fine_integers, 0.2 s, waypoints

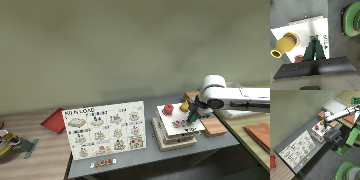R 712 -219 1010, 0 0 -100, -99 15 0, 12. Base. Camera 522 168 1486, 71 -23 -67, -31 -95 0
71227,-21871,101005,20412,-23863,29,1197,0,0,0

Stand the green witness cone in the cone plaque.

71236,-21892,100362,20460,-23820,41,810,-5,-8,0
